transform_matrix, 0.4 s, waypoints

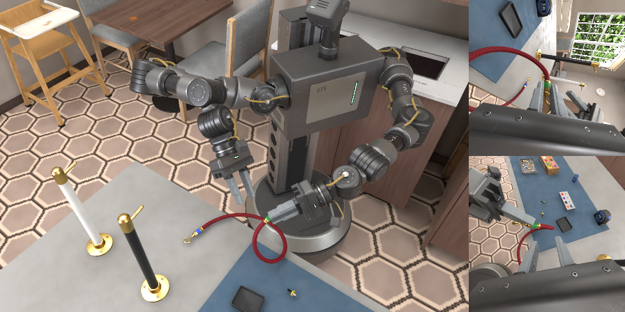R 435 -463 220, 68 10 -73, 40 -88 25, 34. L 495 -404 176, -7 -95 -32, -14 -30 94, 14. Camera 980 -665 969, -66 22 -72, 35 94 -4
right matrix: 0.618 0.398 0.679 0.435 0.461 -0.882 0.097 -0.463 0.637 0.253 -0.728 0.220; gripper: 0.034
left matrix: 0.988 -0.139 -0.071 0.495 -0.111 -0.305 -0.946 -0.404 0.110 0.942 -0.317 0.176; gripper: 0.014

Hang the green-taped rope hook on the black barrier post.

right matrix: 0.258 0.596 0.760 0.436 0.865 -0.493 0.093 -0.439 0.431 0.633 -0.643 0.233
left matrix: 0.958 0.265 -0.106 0.488 -0.011 -0.336 -0.942 -0.403 -0.286 0.903 -0.320 0.202; gripper: 0.000
